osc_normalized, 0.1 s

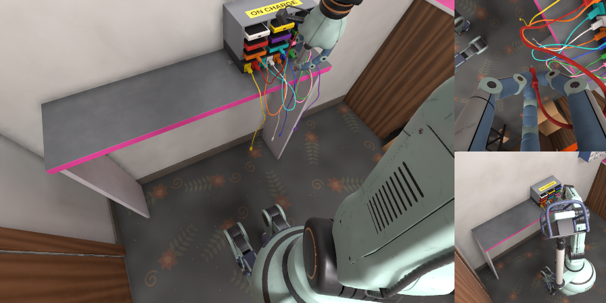R 370 -184 1022, 18 1 -98, 43 -90 7, 3, tips 0 -4 145, 8 11 147, -10 6 147. Base. Head -25 62. Camera 40 183 1389, 43 -20 -88, -42 -91 0

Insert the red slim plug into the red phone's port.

[0.016, -0.002, 0.048, 0.080, -0.029, -0.261, 1.00, 0.000, 0.000, 0.000, 0.000, 0.000, 0.000, 0.000, 0.000, 0.000, 0.000, 0.000, 0.000, 0.000, 0.000]
